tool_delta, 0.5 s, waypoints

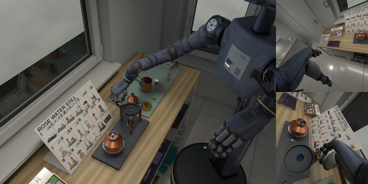R -87 907 930, -1 100 0, -87 -1 -50, 5, tips 11 36 122, 25 63 126, 6 49 119, -10 43 56, -22 42 51. L 279 556 412, 0 100 0, 94 0 33, 96, tips 15 12 123, 21 -106 124, 4 -106 125, -13 -107 122, -28 -104 102. Base. Camera 1077, 1 66 75, 100 -2 0

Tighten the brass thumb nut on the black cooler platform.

R501500499500500500496t514525489i496478491m500498498r500500500l501500500 L498500501500500500500 B500500500
